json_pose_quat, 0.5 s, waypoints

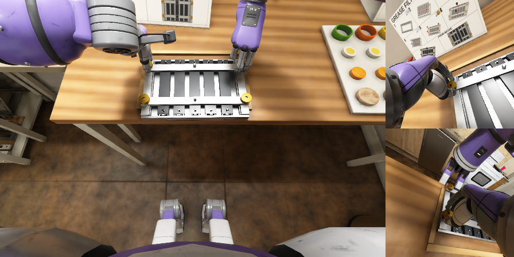R 480 -137 49, 0 0 -100, -97 23 0, 19, tips 14 30 124, 24 65 125, 6 64 125, -10 40 60. L 477 127 49, 0 0 -100, -98 -20 0, 19, tips 15 -28 124, 24 -63 125, 7 -63 124, -10 -40 61. Base. Head 0 69. Camera 131 0 435, 36 0 -93, 0 -100 0
{"right": {"position": [0.480, -0.137, 0.049], "rotation": [0.001, 0.621, -0.784, 0.003], "gripper": 0.019, "thumb": [0.014, 0.030, 0.124], "index": [0.024, 0.065, 0.125], "middle": [0.006, 0.064, 0.125], "ring": [-0.010, 0.040, 0.060]}, "left": {"position": [0.477, 0.127, 0.049], "rotation": [0.001, -0.776, 0.631, 0.003], "gripper": 0.019, "thumb": [0.015, -0.028, 0.124], "index": [0.024, -0.063, 0.125], "middle": [0.007, -0.063, 0.124], "ring": [-0.010, -0.040, 0.061]}, "base": [0.000, 0.000, 0.000], "head": [-0.001, 1.200]}

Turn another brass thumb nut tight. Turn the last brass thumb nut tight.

{"right": {"position": [0.478, -0.138, 0.049], "rotation": [0.001, 0.205, -0.979, 0.000], "gripper": 0.004, "thumb": [0.018, 0.052, 0.116], "index": [0.022, 0.052, 0.121], "middle": [0.006, 0.054, 0.121], "ring": [-0.010, 0.042, 0.057]}, "left": {"position": [0.475, 0.125, 0.049], "rotation": [-0.002, -0.415, 0.910, 0.000], "gripper": 0.004, "thumb": [0.017, -0.052, 0.116], "index": [0.023, -0.053, 0.122], "middle": [0.006, -0.053, 0.120], "ring": [-0.010, -0.042, 0.056]}}
